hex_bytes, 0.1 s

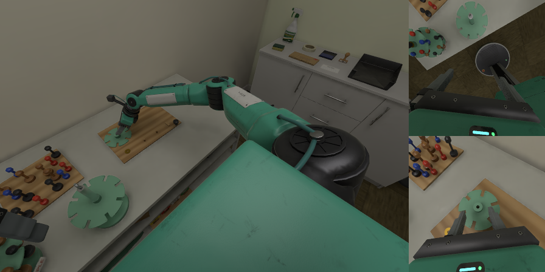R -417 613 549, -64 76 -11, -16 0 99, 54. L -286 258 32, 0 100 0, 99 0 14, 110. Base. Camera 688, 0 78 63, 100 0 0

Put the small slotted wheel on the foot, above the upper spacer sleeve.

8007FC8047F87F97F082E800800800800800800000800800800
